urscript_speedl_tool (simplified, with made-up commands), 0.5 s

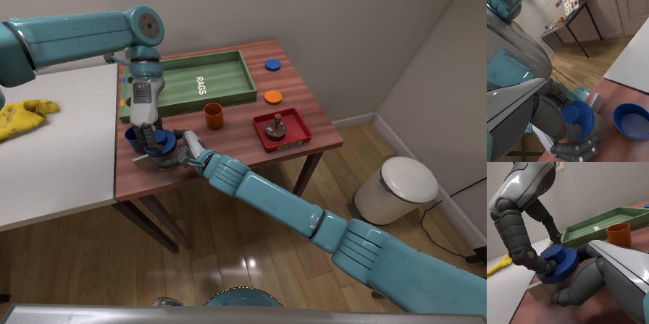R -204 470 338, -90 44 4, 4 0 100, 62, tips 15 8 124, 21 84 125, 4 86 125. L -206 411 337, 0 100 0, -5 0 100, 37, tips 13 -19 124, 21 -71 125, 4 -72 125. Camera 513, 0 84 55, 100 0 0

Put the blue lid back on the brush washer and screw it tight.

right: speedl(in_tool([0.000, 0.000, 0.000, 0.00, 0.00, 0.00]), a=5)
right: rq_move(131)
right: set_thumb([0.000, 0.000, 0.000])
right: set_index([0.000, 0.000, 0.000])
right: set_middle([0.000, 0.000, 0.000])
left: speedl(in_tool([0.000, -0.001, 0.000, 0.00, -0.01, -1.61]), a=5)
left: rq_move(119)
left: set_thumb([0.001, 0.015, 0.000])
left: set_index([0.000, -0.015, 0.000])
left: set_middle([0.000, -0.014, 0.000])
